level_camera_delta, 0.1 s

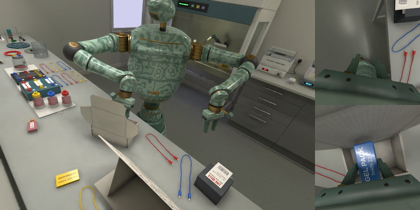R -128 580 713, -12 95 -29, -94 -1 35, 58. L 362 573 681, 6 99 -12, -91 1 -41, 43. Base. Camera 705, 7 55 83, 99 -13 0

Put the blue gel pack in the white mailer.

R519501492500498499497 L500500500500500500500 B500500500
